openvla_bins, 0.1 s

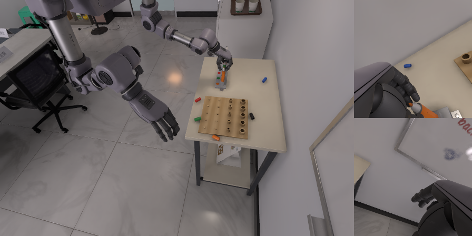R -54 20 630, 10 63 77, 87 33 -38, 96, tips 15 -12 123, 26 105 124, 5 106 125, -16 106 122, -40 102 103. L 280 -296 1139, 8 64 77, -100 4 8, 19, tips 15 -30 124, 22 -64 125, 5 -64 125, -11 -40 66, -27 -38 59. Base. Camera 849, -10 -63 -77

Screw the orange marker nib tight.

128 128 128 128 128 128 255 128 128 128 128 128 128 128 128 128 128 128 128 128 128 128 128 128 128 124 100 94 52 128 128 128 128 128 128 128 128 128 128 128 128 128 128 128 128 128 128
